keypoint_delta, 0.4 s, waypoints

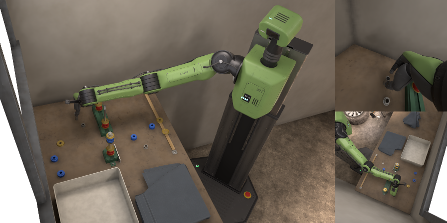R -306 1243 1118, -20 98 -6, -28 0 96, 16, tips 15 25 124, 15 69 125, 6 44 74, -10 40 66. Base. Camera 2109, 8 73 68, 99 -11 0

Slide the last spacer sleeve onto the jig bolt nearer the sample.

R499529503502500502502500493t500500500i499500500m500500500r500500500
